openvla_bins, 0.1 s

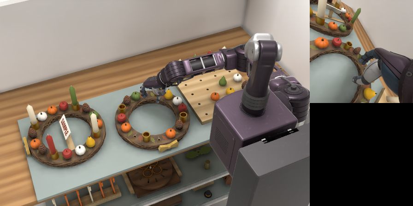R -14 -20 1546, 1 69 72, -83 -40 38, 44, tips 12 11 104, 20 67 105, 5 67 106, -8 33 55, -18 33 50. Base. Camera 2074, -1 -69 -72

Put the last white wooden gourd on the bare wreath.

145 122 134 128 133 136 139 128 128 128 128 128 128 128 128 128 128 128 128 128 128 128 128 128 128
